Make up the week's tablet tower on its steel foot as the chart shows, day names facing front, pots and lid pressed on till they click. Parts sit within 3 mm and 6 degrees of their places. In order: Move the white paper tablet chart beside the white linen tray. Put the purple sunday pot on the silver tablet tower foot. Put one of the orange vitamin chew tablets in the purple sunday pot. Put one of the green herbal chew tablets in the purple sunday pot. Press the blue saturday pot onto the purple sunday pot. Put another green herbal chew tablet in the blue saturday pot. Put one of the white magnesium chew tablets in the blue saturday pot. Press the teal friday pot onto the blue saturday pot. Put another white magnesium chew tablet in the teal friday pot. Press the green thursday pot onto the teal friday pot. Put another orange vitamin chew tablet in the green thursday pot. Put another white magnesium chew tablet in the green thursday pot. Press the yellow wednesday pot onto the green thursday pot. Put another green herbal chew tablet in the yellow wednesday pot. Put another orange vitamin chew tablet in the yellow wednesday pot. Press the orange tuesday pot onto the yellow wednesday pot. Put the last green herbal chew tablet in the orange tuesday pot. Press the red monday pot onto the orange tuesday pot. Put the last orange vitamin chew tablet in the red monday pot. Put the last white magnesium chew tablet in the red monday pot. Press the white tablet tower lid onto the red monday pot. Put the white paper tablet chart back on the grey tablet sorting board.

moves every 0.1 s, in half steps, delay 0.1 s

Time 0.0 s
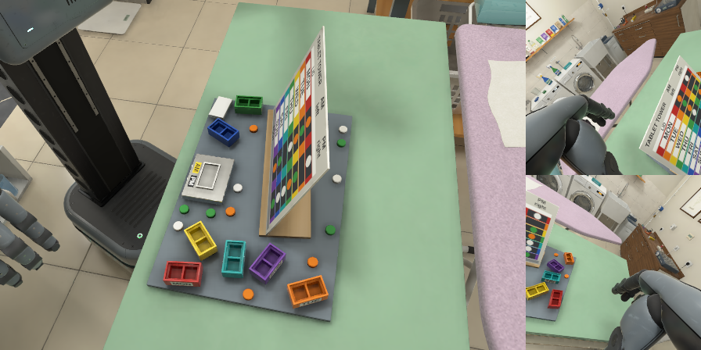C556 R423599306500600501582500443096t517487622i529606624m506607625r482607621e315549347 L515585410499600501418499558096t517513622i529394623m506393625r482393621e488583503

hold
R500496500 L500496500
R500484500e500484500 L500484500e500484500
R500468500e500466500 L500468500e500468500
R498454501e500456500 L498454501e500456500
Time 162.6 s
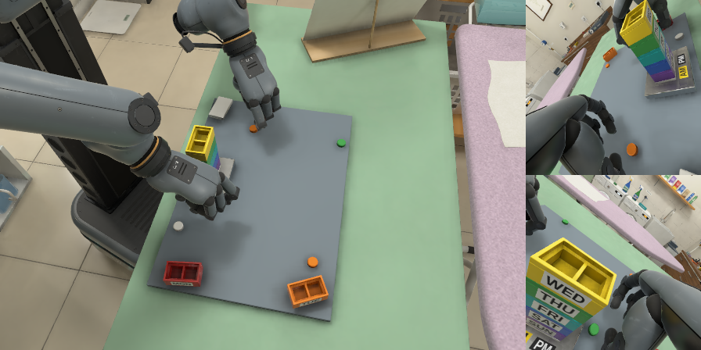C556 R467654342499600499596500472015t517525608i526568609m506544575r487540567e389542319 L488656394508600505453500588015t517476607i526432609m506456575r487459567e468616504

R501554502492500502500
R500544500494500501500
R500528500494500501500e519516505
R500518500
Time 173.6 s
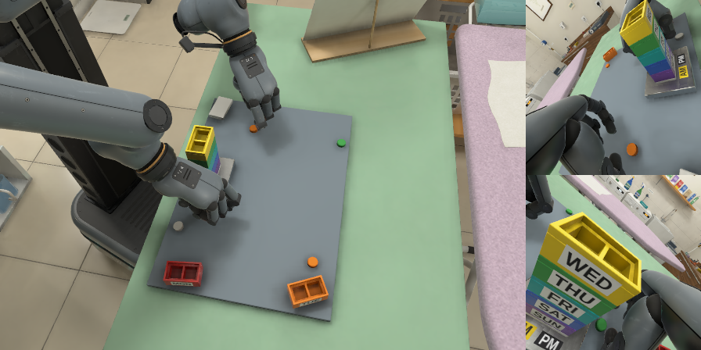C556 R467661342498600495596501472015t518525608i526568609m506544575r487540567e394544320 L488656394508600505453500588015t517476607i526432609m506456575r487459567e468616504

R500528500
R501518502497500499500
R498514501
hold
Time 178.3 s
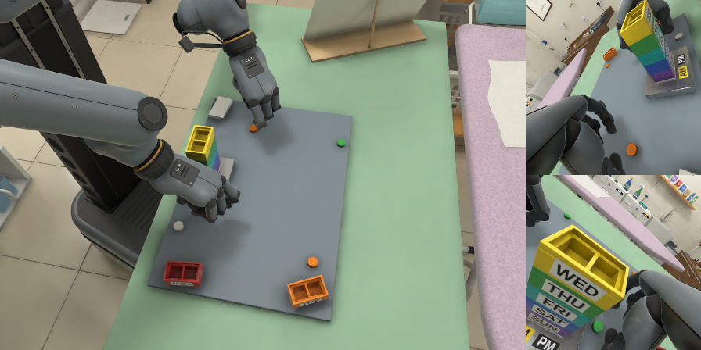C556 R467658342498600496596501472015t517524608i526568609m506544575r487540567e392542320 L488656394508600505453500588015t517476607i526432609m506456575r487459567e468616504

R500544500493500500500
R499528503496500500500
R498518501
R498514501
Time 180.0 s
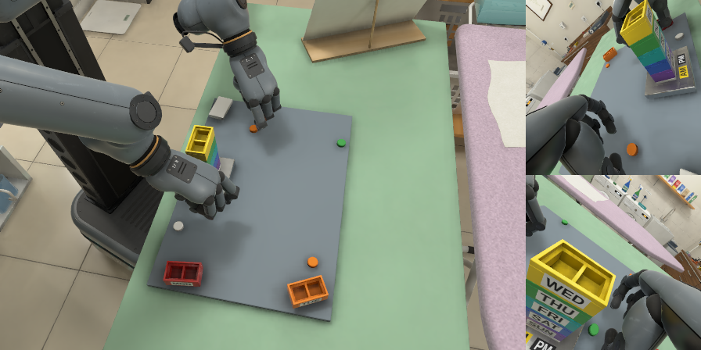C556 R467653342500600500596500472015t517524608i526568609m506544575r487540567e390539320 L489656394508600505453500588015t517476607i526432609m506456575r487459567e468616504

R500516500496500500500
R501534502492500502500
R501548502490500503500
R501554502492500502500
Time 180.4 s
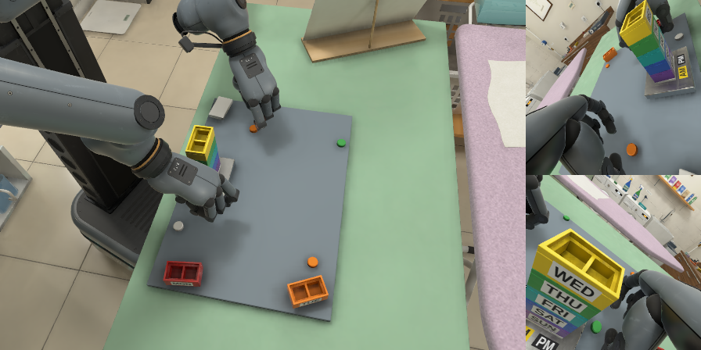C556 R467656342499600497596500472015t517524608i526568609m506544575r487540567e392542320 L488656394508600505453500588015t517476607i526432609m506456575r487459567e468616504

R501544502494500501500
R500530500496500500500
R500520500496500500500
R498514501
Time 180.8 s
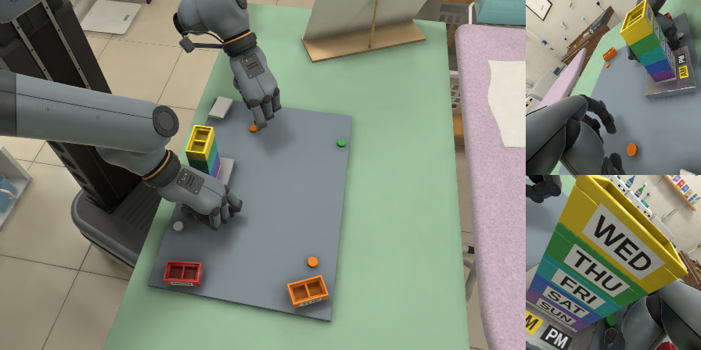C556 R467666342497600492596500472015t517524608i526568609m506544575r487540567e397549321 L488656394508600505453500588015t517476607i526432609m506456575r487459567e468616504

hold
hold
R498494501506500499500
R497476499512500497500
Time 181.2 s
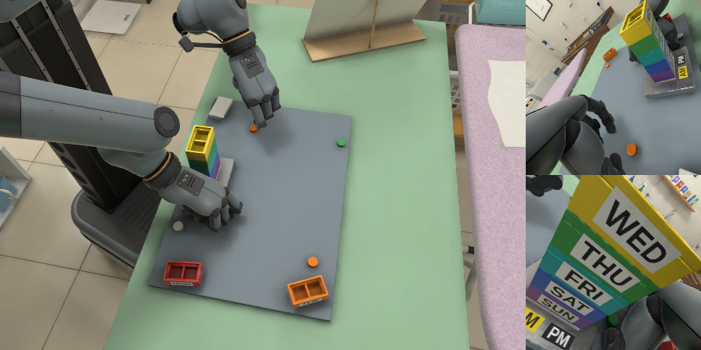C556 R467666342498600491596500472014t517525607i526568608m506544575r487540567e397550321 L488656395508600505453500588015t517476607i526432609m506456575r487459567e468616504

R501450497512500497500
R499436498510500497500
R498446501506500499500
R499464503e491468505
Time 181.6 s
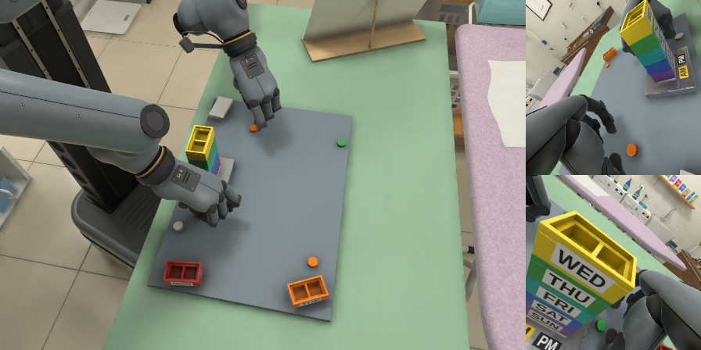C556 R467658342500600499596500471015t517524608i526568609m506544575r487540567e392543320 L488656394508600505453500588015t517476607i526432609m506456575r487459567e468616504

R500482500e498482504
Re498492501
hold
R500500500
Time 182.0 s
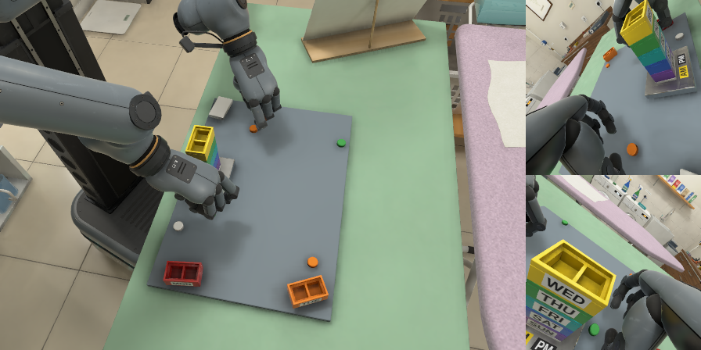C556 R467653342500600500596501471015t517524608i526568609m506544575r487540567e390539320 L489656394508600505453500588015t517476607i526432609m506456575r487459567e468616504

R500502500
R501516502496500500500
R501534502491500501500
R502548499489500502500
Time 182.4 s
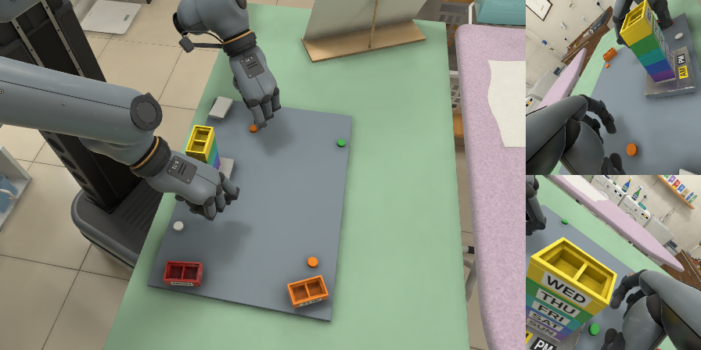C556 R467654342499600499596500471015t517524608i526568609m506544575r487540567e391540320 L488656394508600505453500588015t517476607i526432609m506456575r487459567e468616504

R502554499490500503500
R501544502492500502500
R499530503494500501500
R500518500
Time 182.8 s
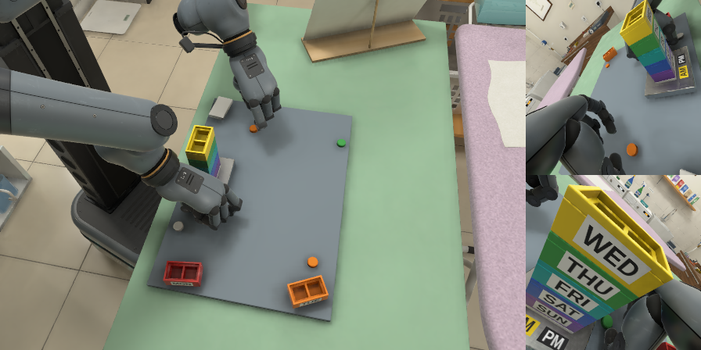C556 R467664342497600492596500472015t517524608i526568609m506544575r487540567e397548321 L489656394508600505453500588015t517476607i526432609m506456575r487459567e468616504

R498514501
hold
hold
hold
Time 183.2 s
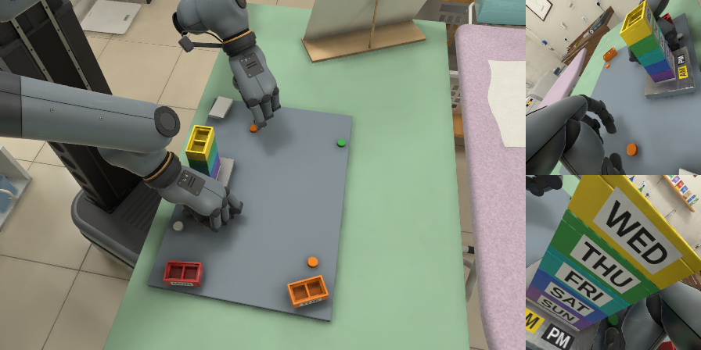C556 R467666342498600491596499471014t517525607i526568608m506544575r487540567e398550321 L488656395508600505453500588015t517476607i526432609m506456575r487459567e468616504

R499494498506500499500
R499476498511500498500
R499450498512498497500e478460499
R497438499510498497500e475448501
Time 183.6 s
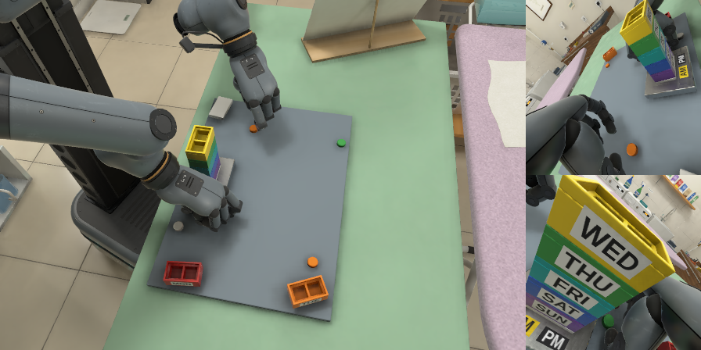C556 R467663342499600496596500472015t517524608i526568609m506544575r487540567e395548320 L489656394508600505453500588015t517476607i526432609m506456575r487459567e468616504

R500446500506500499500
R500464500
R502482499
R500494500
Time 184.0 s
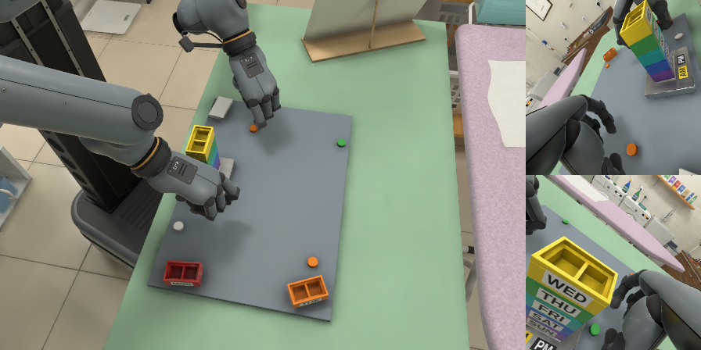C556 R467653342500600500596500472015t517524608i526568609m506544575r487540567e391539320 L488656395508600505453500588015t517476607i526432609m506456575r487459567e468616504

hold
hold
R500516500496500500500
R501536502491500501500
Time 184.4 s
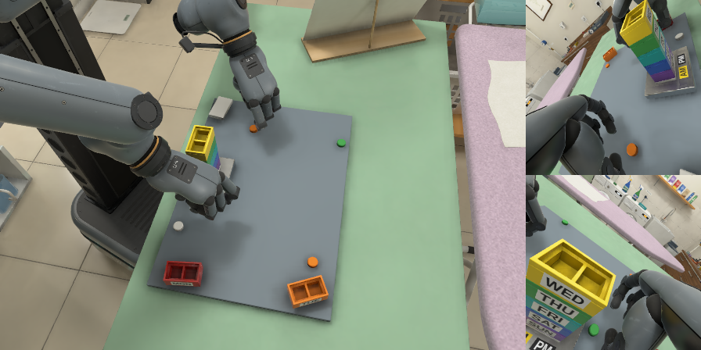C556 R467653342499600499596500472015t517524608i526568609m506544575r487540567e391539321 L488656394508600505453500588015t517476607i526432609m506456575r487459567e468616504

R499550503489500502500
R500552500490500503500
R500544500492500502500
R499528503
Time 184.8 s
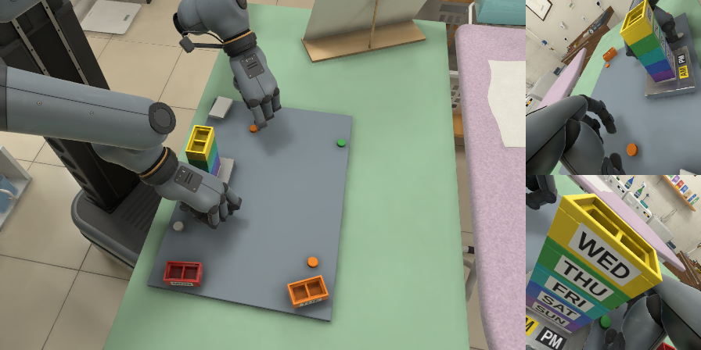C556 R467664342497600492596500472015t517524608i526568609m506544575r487540567e396546321 L489656394508600505453500588015t517476607i526432609m506456575r487459567e468616504

R498518501497500499500
R498514501
R498510501
hold
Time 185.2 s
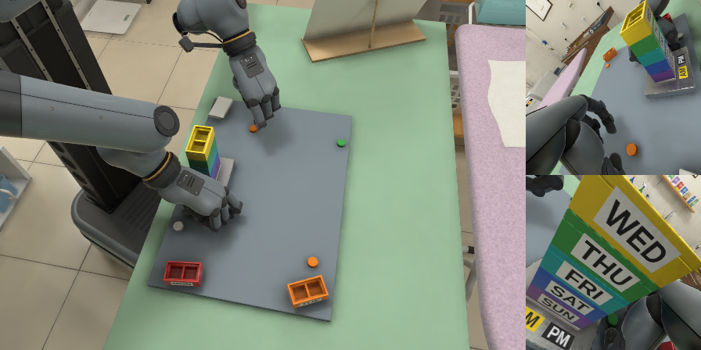C556 R467666342498600491596499472015t517525607i526568609m506544575r487540567e398550321 L488656395508600505453500588015t517476607i526432609m506456575r487459567e468616504

hold
R497494499507500500500
R499476498511500498500
R501452497512500497500
R497438499511500498500
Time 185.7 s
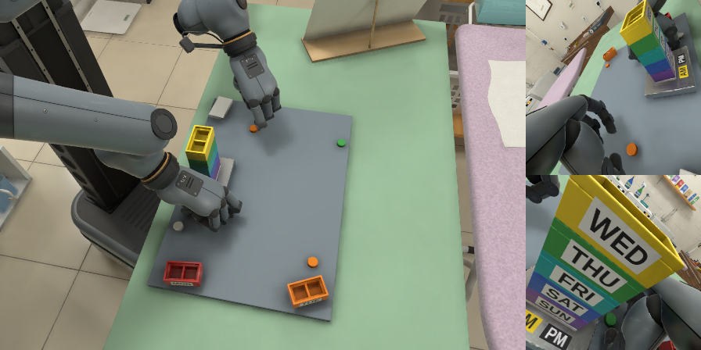C556 R467664342499600495596500472015t517524608i526568609m506544575r487540567e396548320 L489656394508600505453500588015t517476607i526432609m506456575r487459567e468616504

R500444500506500499500
R500462500
R500482500
hold
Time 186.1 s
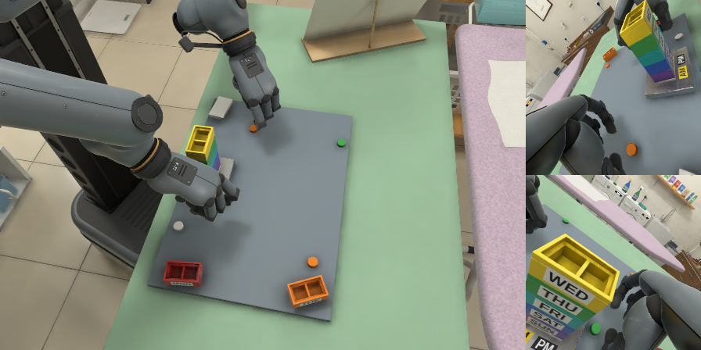C556 R467653342500600500596500472015t517524608i526568609m506544575r487540567e391540320 L488656394508600505453500588015t517476607i526432609m506456575r487459567e468616504

R500500500
hold
R500502500
R500516500496500500500
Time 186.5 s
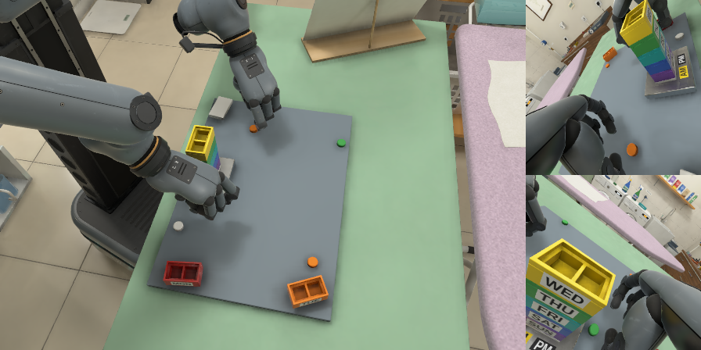C556 R467653342499600500596501472015t517524608i526568609m506544575r487540567e390539320 L488656394508600505453500588015t517476607i526432609m506456575r487459567e468616504

R501534502492500502500e525522504
R501548502490500503500e530532503
R501554502489500502500e530540503
R500544500491500501500
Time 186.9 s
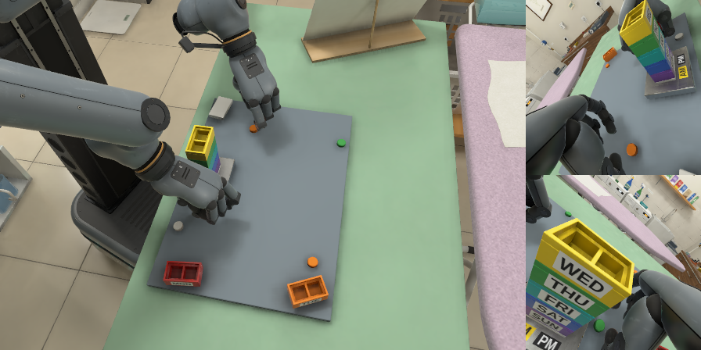C556 R467659342498600495596501472015t517524608i526568609m506544575r487540567e395543321 L488656394508600505453500588015t517476607i526432609m506456575r487459567e468616504

R500528500
R500518500
R498514501498500501500
hold
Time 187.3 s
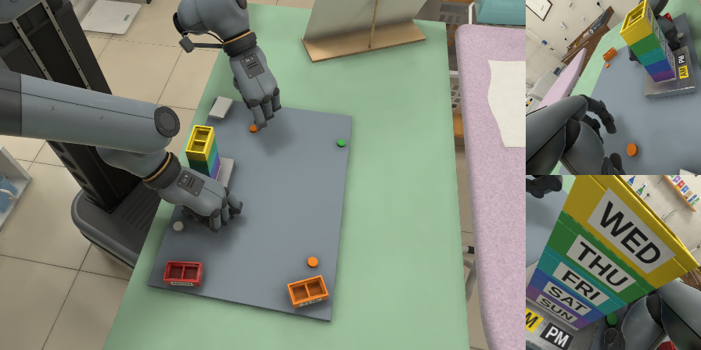C556 R467666342498600491596500472015t517524608i526568609m506544575r487540567e398549321 L488656394508600505453500588015t517476607i526432609m506456575r487459567e468616504

hold
R497494499506500499500
R497476499512500497500
R501452497512500497500
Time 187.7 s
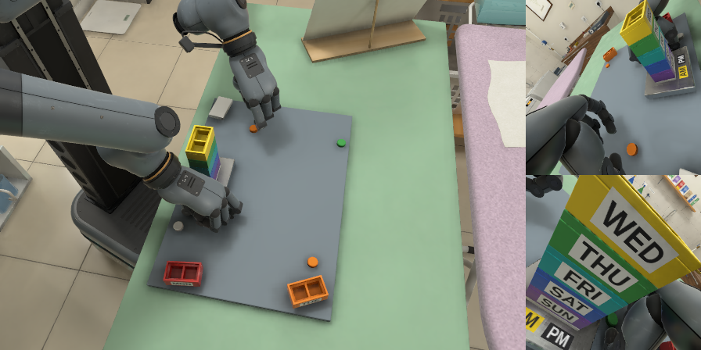C556 R467666342498600493596500472015t517524608i526568609m506544575r487540567e397549321 L488656395508600505453500588015t517476607i526432609m506456575r487459567e468616504

R499436498510500497500
R500444500506500499500
R500464500
R500484500
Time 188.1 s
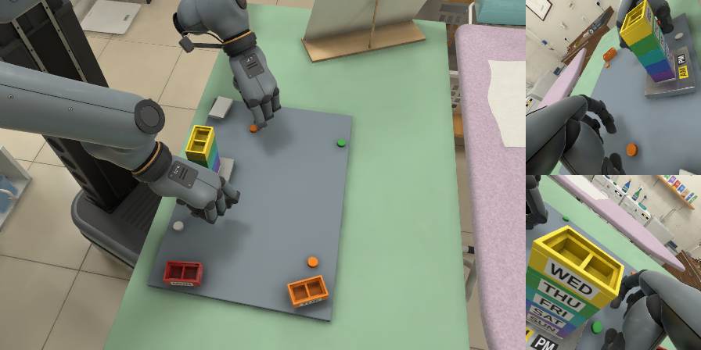C556 R467655342500600500596500472015t517524608i526568609m506544575r487540567e391540320 L488656394508600505453500588015t517476607i526432609m506456575r487459567e468616504

R500496500
hold
hold
R501516502496500500500
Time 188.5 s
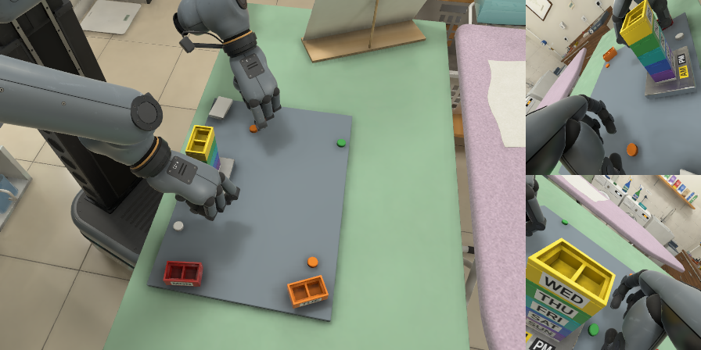C556 R467653342499600500596501472015t517524608i526568609m506544575r487540567e391539321 L488656394508600505453500588015t517476607i526432609m506456575r487459567e468616504

R501534502491500501500
R499548503489500502500
R501552502490500503500
R500544500492500502500
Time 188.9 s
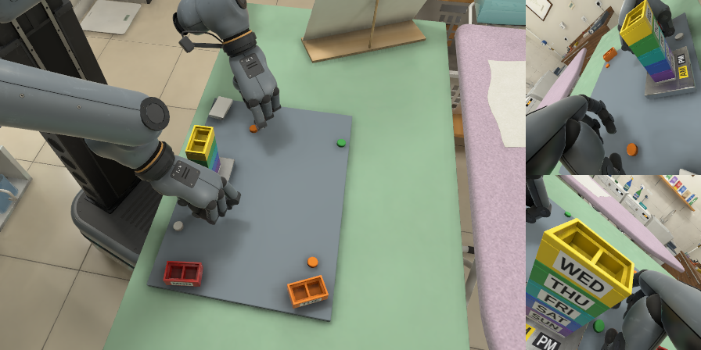C556 R467659342499600495596500472015t517524608i526568609m506544575r487540567e394544320 L488656394508600505453500588015t517476607i526432609m506456575r487459567e468616504

R498530501
R498518501497500499500
R500512500
hold
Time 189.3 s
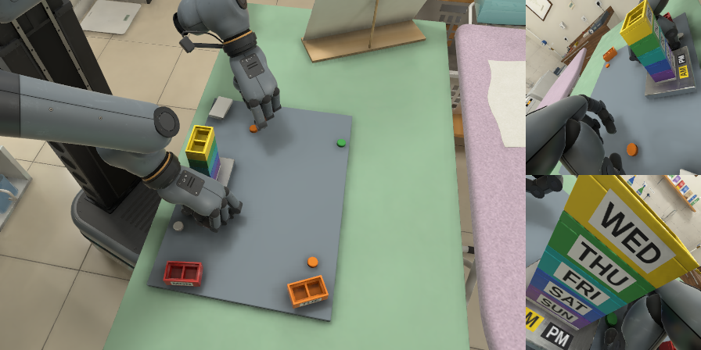C556 R467666342498600491596500472015t517524608i526568609m506544575r487540567e398549321 L488656394508600505453500588015t517476607i526432609m506456575r487459567e468616504

R498508501
hold
hold
R497492499504500500500
R499474498511500498500e485474497
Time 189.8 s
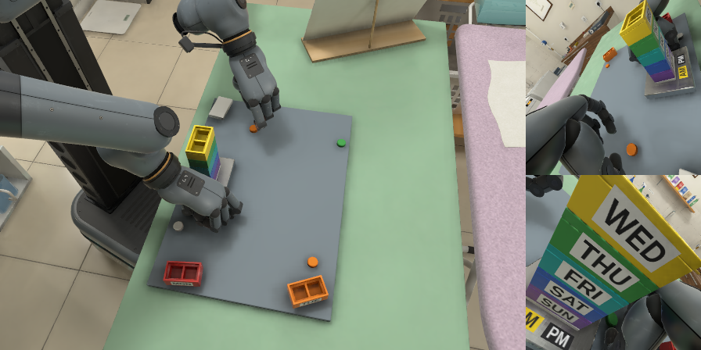C556 R467666342498600491596499472014t517525607i526568609m506544575r487540567e398550321 L488656394508600505453500588015t517476607i526432609m506456575r487459567e468616504

R501452497512500497500e478458499
R500438500512500497500e475450501
R498446501
R500462500
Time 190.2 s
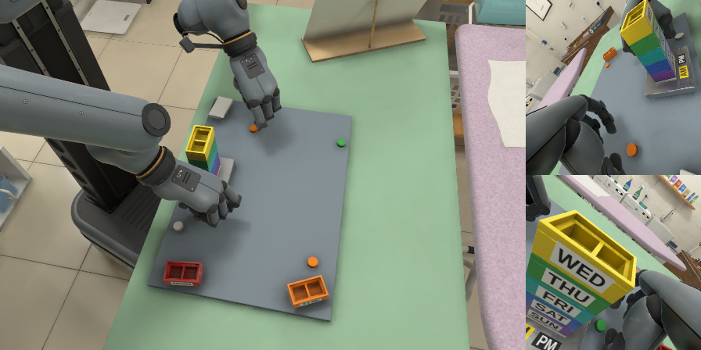C556 R467658342500600499596500472015t517524608i526568609m506544575r487540567e393542320 L489656394508600505453500588015t517476607i526432609m506456575r487459567e468616504

R500484500
hold
R500500500
hold
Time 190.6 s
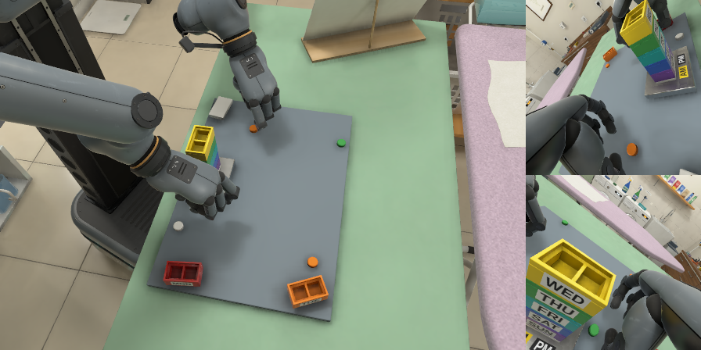C556 R467653342500600500596500472015t517524608i526568609m506544575r487540567e391538321 L488656394508600505453500588015t517476607i526432609m506456575r487459567e468616504

R500502500
R500516500496500500500
R499532503492500502500
R499548503490500503500
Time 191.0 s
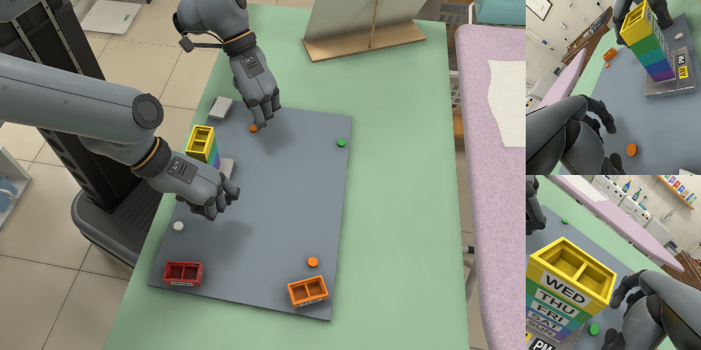C556 R467654342500600499596500472015t517524608i526568609m506544575r487540567e392539321 L488656394508600505453500588015t517476607i526432609m506456575r487459567e468616504

R501554502489500502500
R501544502491500501500
R498528501
R500518500
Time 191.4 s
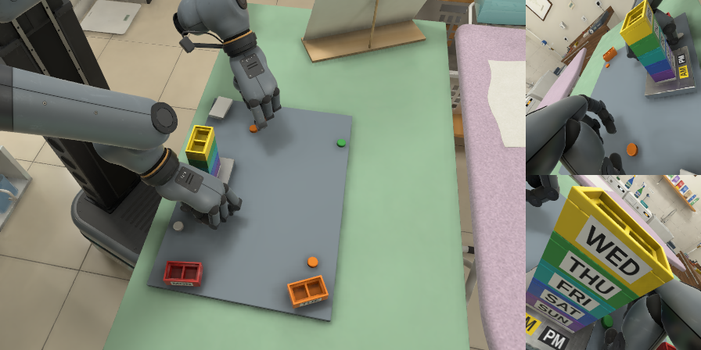C556 R467664342498600492596500472015t517524608i526568609m506544575r487540567e397547321 L489656394508600505453500588015t517476607i526432609m506456575r487459567e468616504

R500514500498500501500
hold
hold
hold
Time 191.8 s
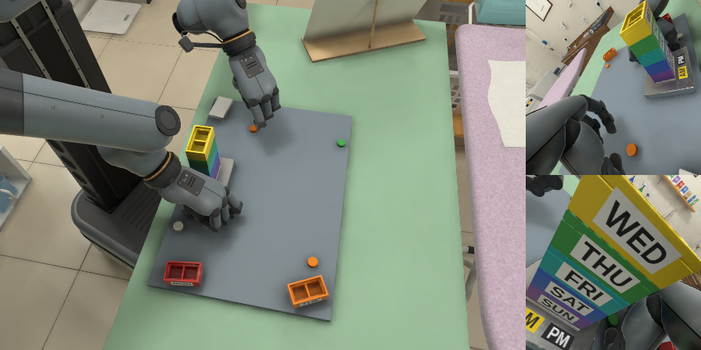C556 R467666342498600491596500472015t517525608i526568609m506544575r487540567e399549321 L488656394508600505453500588015t517476607i526432609m506456575r487459567e468616504

R497492499506500499500
R497474499512500497500
R501450497512500497500
R499438498511500496500
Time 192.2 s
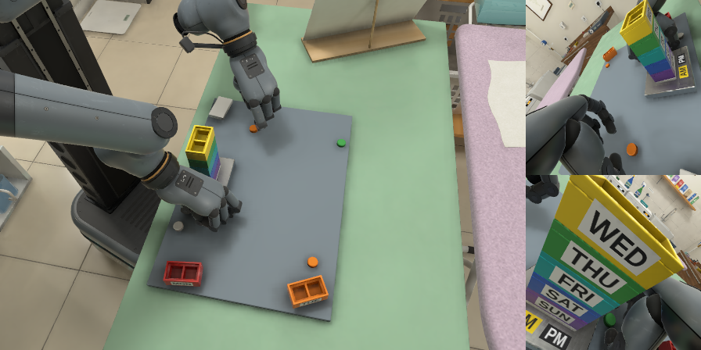C556 R467664342498600495596500472015t517524608i526568609m506544575r487540567e396547320 L489656394508600505453500588015t517476607i526432609m506456575r487459567e468616504

R499446498
R500464500503500501500
R500482500e501478506
R500496500
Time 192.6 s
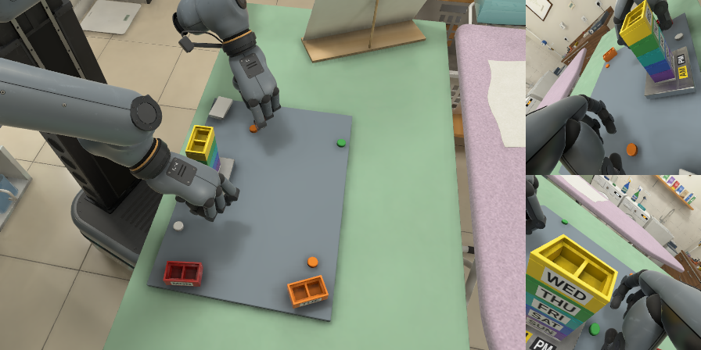C556 R467653342500600500596500472015t517524608i526568609m506544575r487540567e391539320 L488656394508600505453500588015t517476607i526432609m506456575r487459567e468616504

hold
hold
R500516500496500500500
R501534502492500502500
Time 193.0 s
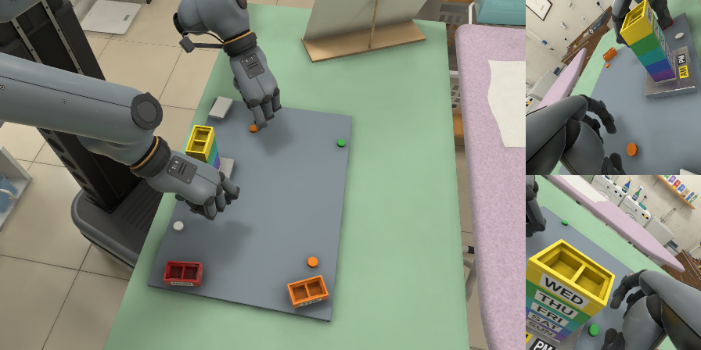C556 R467653342500600500596500472015t517524608i526568609m506544575r487540567e391538321 L488656394508600505453500588015t517476607i526432609m506456575r487459567e468616504

R502548503490500503500
R501554502488500503500
R499544503
R498530501496500500500
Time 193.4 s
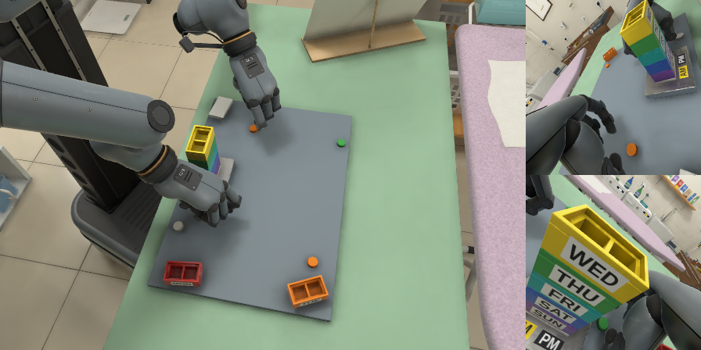C556 R467662342498600493596500472015t517524608i526568609m506544575r487540567e397545321 L489656394508600505453500588015t517476607i526432609m506456575r487459567e468616504

R500518500496500500500
R500514500
hold
hold
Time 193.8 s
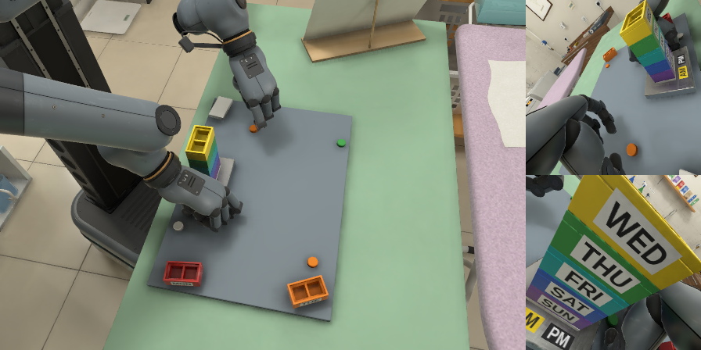C556 R467666342498600491596500472014t517524607i526568608m506544575r487540567e399549321 L488656394508600505453500588015t517476607i526432609m506456575r487459567e468616504

hold
R497492499507500500500
R499474498512500497500
R501450497512500497500
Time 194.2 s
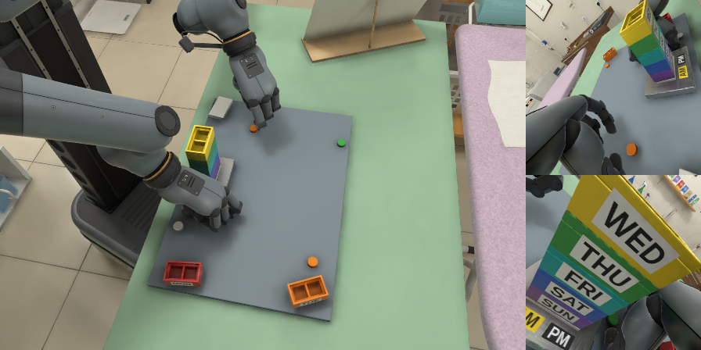C556 R467666342497600493596500472015t517524608i526568609m506544575r487540567e398548321 L488656394508600505453500588015t517476607i526432609m506456575r487459567e468616504

R499438498512500497500
R500446500e481456504
R498464501e492466507
R500482500
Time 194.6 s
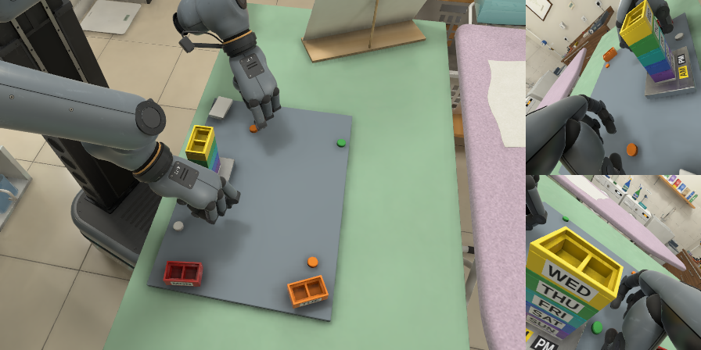C556 R467655342500600500596500472015t517524608i526568609m506544575r487540567e392540321 L488656394508600505453500588015t517476607i526432609m506456575r487459567e468616504

hold
hold
hold
R498516501496500500500
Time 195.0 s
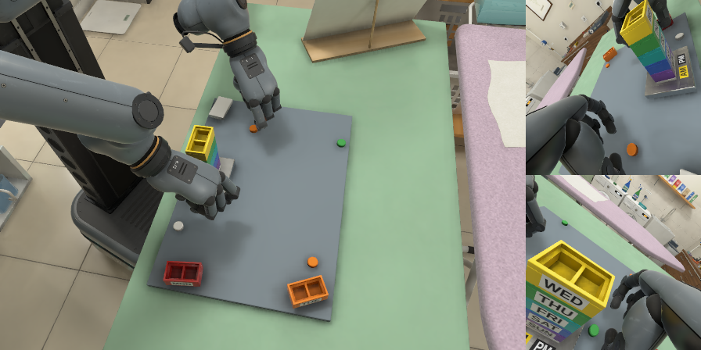C556 R467653342499600501596501472015t517524608i526568609m506544575r487540567e392537321 L489656394508600505453500588015t517476607i526432609m506456575r487459567e468616504

R499534503491500501500
R501550502489500502500
R502554499489500502500
R500544500492500502500
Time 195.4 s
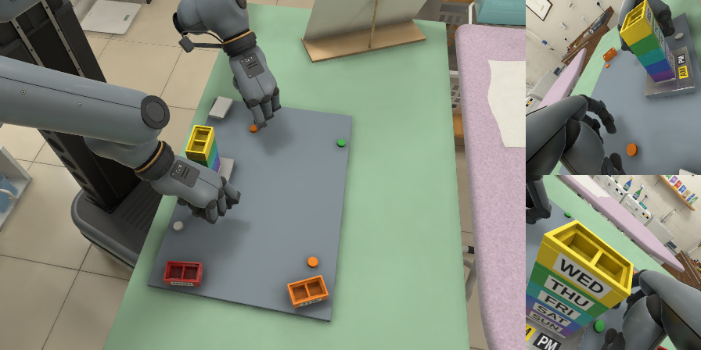C556 R467659342499600495596500472015t517524608i526568609m506544575r487540567e395543321 L488656394508600505453500588015t517476607i526432609m506456575r487459567e468616504

R499528503494500501500
R498518501
R498514501
R500510500
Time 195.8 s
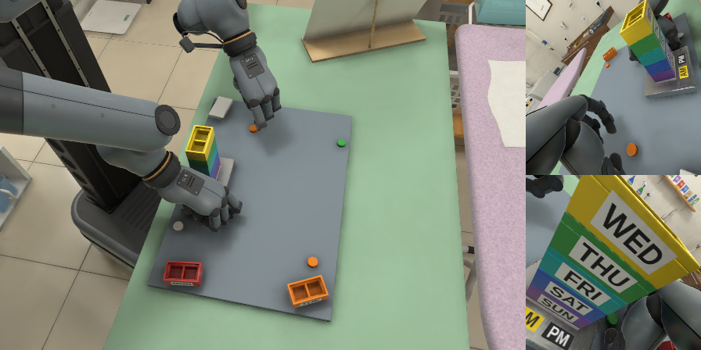C556 R467666342498600491596500472015t517524608i526568609m506544575r487540567e399549321 L488656394508600505453500588015t517476607i526432609m506456575r487459567e468616504

hold
hold
R497492499504500500500
R496476498511500498500
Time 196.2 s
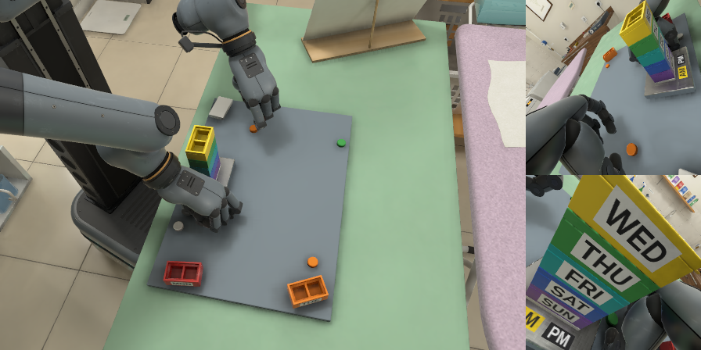C556 R467667342498600491596499472014t517525607i526568608m506544575r487540567e399549321 L488656394508600505453500588015t517476607i526432609m506456575r487459567e468616504

R501452497512500497500
R499436498512500497500
R500444500
R501462502
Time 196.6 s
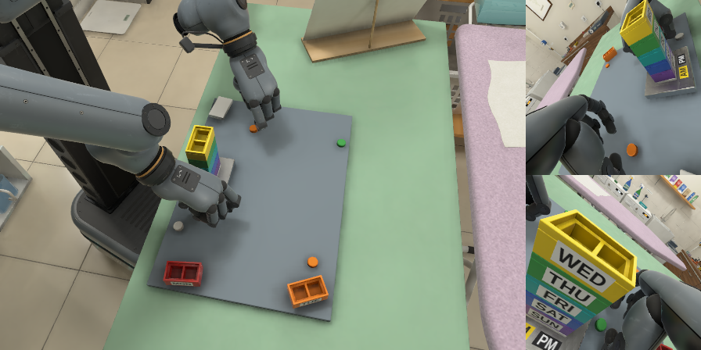C556 R467658342499600499596500472015t517524608i526568609m506544575r487540567e393542320 L488656394508600505453500588015t517476607i526432609m506456575r487459567e468616504

R500484500
R500496500
R500500500
hold
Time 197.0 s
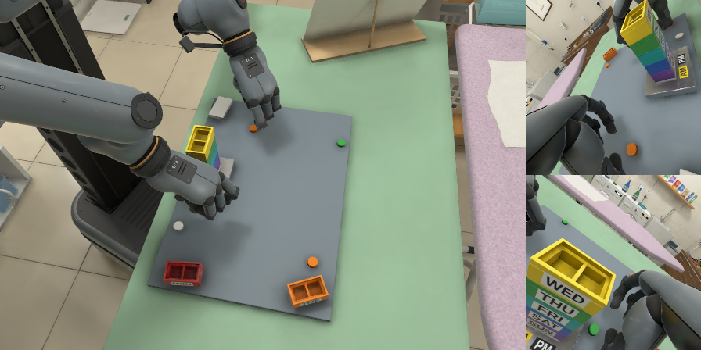C556 R467653342499600500596501472015t517524608i526568609m506544575r487540567e391538321 L489656394508600505453500588015t517476607i526432609m506456575r487459567e468616504

R500502500
R501516502496500500500
R501534502492500502500e525522504
R501548502490500503500
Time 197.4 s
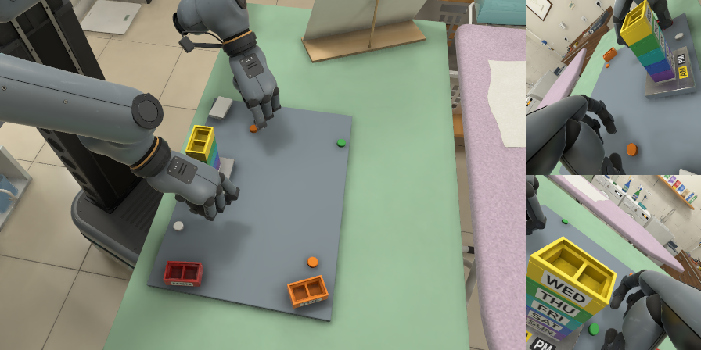C556 R467654342499600499596500472015t517524608i526568609m506544575r487540567e392539321 L488656394508600505453500588015t517476607i526432609m506456575r487459567e468616504

R501552502489500502500
R500544500491500501500
R500530500
R498518501497500499500
